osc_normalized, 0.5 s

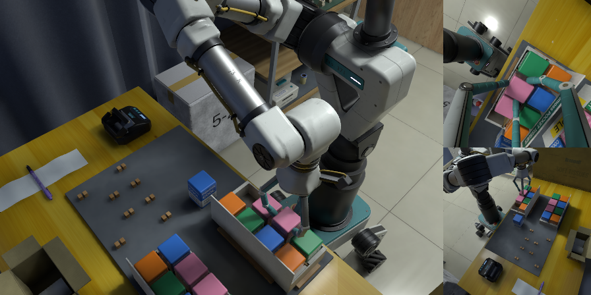R 355 137 97, -2 0 -100, 99 17 -3, 46, tips 0 -25 198, 28 13 199, -28 13 199. Base. Camera 708 423 822, -35 -56 -75, -84 54 -1

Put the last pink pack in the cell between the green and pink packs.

[-0.009, -0.004, 0.022, 0.000, 0.000, 0.000, 0.45, 0.000, -0.031, 0.006, 0.059, 0.026, 0.011, -0.063, 0.023, 0.014, 0.000, 0.000, 0.000]
